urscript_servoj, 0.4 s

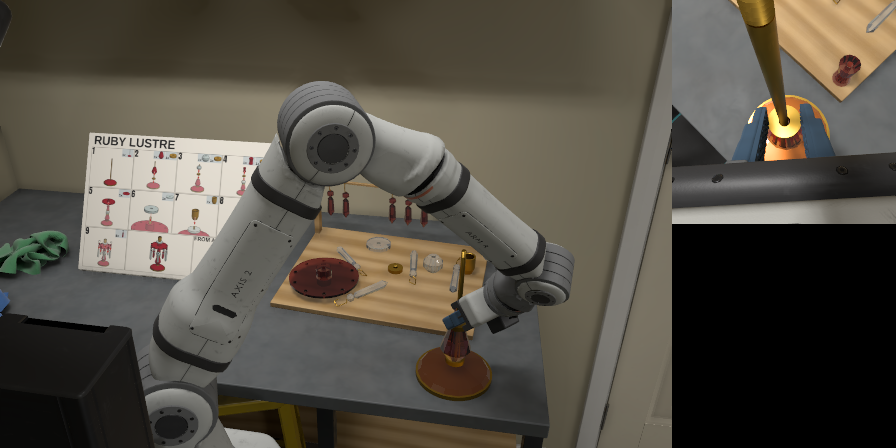R joints 68 26 107 42 71 44, 374 -363 943, 48 47 -74, 71 -70 1, 29. Torso joints 426. Camera -516 -348 1607, 85 18 -49, 20 -98 -2
servoj([1.1811, 0.4587, 1.8695, 0.7278, 1.2418, 0.7615])
rq_move(187)
set_torso([0.426])

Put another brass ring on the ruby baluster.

servoj([1.1799, 0.4576, 1.8700, 0.7276, 1.2406, 0.7628])
rq_move(147)
